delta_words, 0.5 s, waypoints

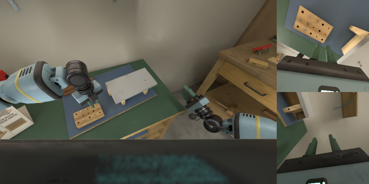R 249 429 375, -51 -19 84, 9 -98 -17, 40. L -223 444 295, -4 100 6, 67 -2 74, 20. Base. Head 0 50. Camera 583, 0 77 64, 100 0 0

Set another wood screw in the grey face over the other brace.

R right 0 L left 74 down 54 near 46 tipnear 3 ccw 28 tipright 3 B500500500
